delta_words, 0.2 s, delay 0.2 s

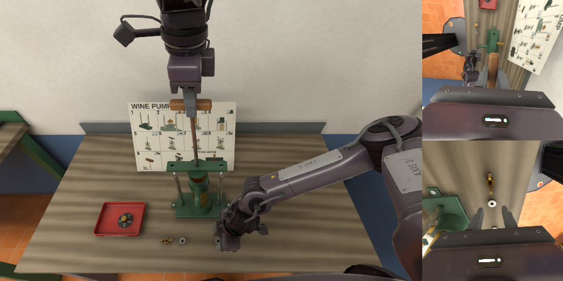R 29 728 184, -26 97 0, 0 0 -100, 42. L -39 272 316, 0 100 0, 0 0 100, 19. Base. Head -10 50. Camera 777, 0 77 64, 100 0 0

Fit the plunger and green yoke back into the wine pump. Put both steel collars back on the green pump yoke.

R left 1 down 1 L left 2 up 2 near 1 close 19 B500500500
